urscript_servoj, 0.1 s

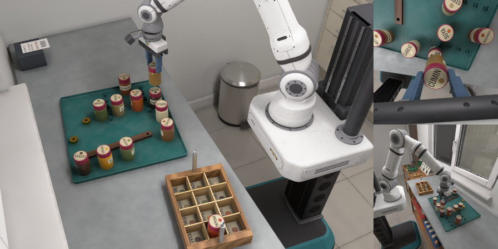R joints 39 24 107 0 48 -59, 451 -315 200, 0 -1 -100, 35 -94 1, 44. Torso joints 537. Base. Camera 714 812 1071, -23 -66 -71, -95 32 0
servoj([0.6771, 0.4164, 1.8713, -0.0053, 0.8457, -1.0339])
rq_move(153)
set_torso([0.537])
set_base([0.000, 0.000, 0.0000])

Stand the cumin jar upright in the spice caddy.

servoj([0.5998, 0.3366, 1.9441, -0.0099, 0.8627, -0.7880])
rq_move(171)
